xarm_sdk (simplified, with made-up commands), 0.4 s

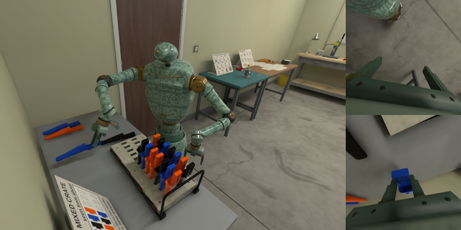R 698 -185 854, 46 -22 -86, 56 82 9, 35. L 339 326 627, 0 0 -100, 0 100 0, 110. Base. Camera 1264 505 1515, -81 -31 -49, -39 92 6
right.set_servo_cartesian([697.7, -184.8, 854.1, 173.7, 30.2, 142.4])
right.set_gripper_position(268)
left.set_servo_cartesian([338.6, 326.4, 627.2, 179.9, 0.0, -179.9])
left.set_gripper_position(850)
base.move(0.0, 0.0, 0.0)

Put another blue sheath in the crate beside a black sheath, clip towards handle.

right.set_servo_cartesian([691.2, -141.0, 909.0, 167.3, 18.6, 127.3])
right.set_gripper_position(192)
left.set_servo_cartesian([338.6, 326.4, 627.1, 179.9, 0.0, -179.9])
base.move(0.0, -0.3, 0.0)
